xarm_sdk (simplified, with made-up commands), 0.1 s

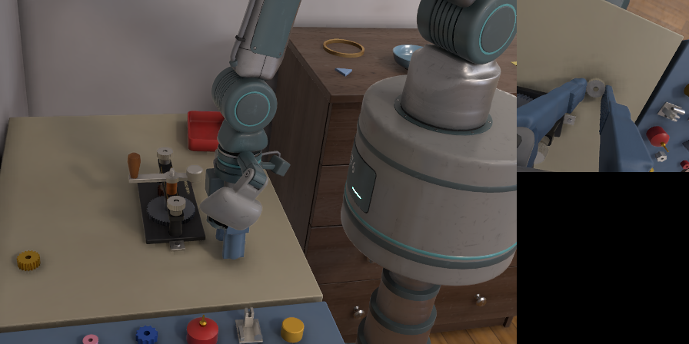R 413 209 24, -1 6 -100, -14 99 7, 27. Base. Camera 523 991 652, -15 -84 -52, -99 11 10
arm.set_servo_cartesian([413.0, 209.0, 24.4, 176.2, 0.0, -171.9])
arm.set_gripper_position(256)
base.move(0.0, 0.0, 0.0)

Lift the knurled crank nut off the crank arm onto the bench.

arm.set_servo_cartesian([412.7, 208.9, 15.9, 176.2, 0.0, -171.8])
arm.set_gripper_position(184)
base.move(0.3, 0.0, 0.0)
